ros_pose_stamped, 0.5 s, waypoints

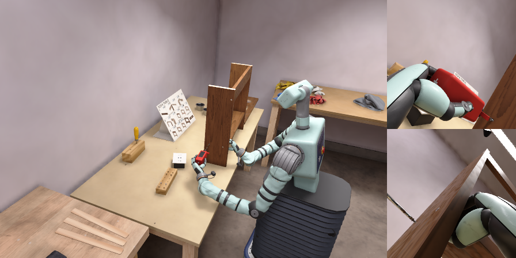R 530 -52 870, 98 18 -10, 9 2 100, 12, tips 10 27 104, 18 51 105, 2 52 105. L 566 170 867, 20 -97 11, -91 -23 -33, 35, tips 23 -16 104, 16 -67 106, 3 -61 104. Base. Camera -50 1363 1787, 43 -77 -47, -86 -51 4
right_pose: {position: {x: 0.5299, y: -0.0520, z: 0.8698}, orientation: {x: 0.473, y: 0.569, z: 0.517, w: 0.431}}
right_gripper: {position: 0.0125}
right_thumb: {thumb_x: 0.0100, thumb_y: 0.0267, thumb_z: 0.1035}
right_index: {index_x: 0.0175, index_y: 0.0514, index_z: 0.1048}
right_middle: {middle_x: 0.0018, middle_y: 0.0521, middle_z: 0.1048}
left_pose: {position: {x: 0.5656, y: 0.1701, z: 0.8674}, orientation: {x: 0.436, y: -0.502, z: 0.651, w: 0.366}}
left_gripper: {position: 0.0348}
left_thumb: {thumb_x: 0.0232, thumb_y: -0.0165, thumb_z: 0.1043}
left_index: {index_x: 0.0163, index_y: -0.0667, index_z: 0.1060}
left_middle: {middle_x: 0.0031, middle_y: -0.0610, middle_z: 0.1041}
base: {forward: 0.0000, left: 0.0000, turn_left: 0.000}

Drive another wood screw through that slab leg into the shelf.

right_pose: {position: {x: 0.5276, y: -0.0486, z: 0.8701}, orientation: {x: 0.475, y: 0.569, z: 0.518, w: 0.427}}
right_gripper: {position: 0.0004}
right_thumb: {thumb_x: 0.0193, thumb_y: 0.0687, thumb_z: 0.0756}
right_index: {index_x: 0.0163, index_y: 0.0209, index_z: 0.0873}
right_middle: {middle_x: 0.0045, middle_y: 0.0366, middle_z: 0.0972}
left_pose: {position: {x: 0.5663, y: 0.1606, z: 0.8687}, orientation: {x: 0.436, y: -0.509, z: 0.648, w: 0.362}}
left_gripper: {position: 0.0197}
left_thumb: {thumb_x: 0.0163, thumb_y: -0.0419, thumb_z: 0.0967}
left_index: {index_x: 0.0171, index_y: -0.0595, index_z: 0.1058}
left_middle: {middle_x: 0.0040, middle_y: -0.0531, middle_z: 0.1025}
base: {forward: 0.0009, left: 0.0001, turn_left: -0.001}
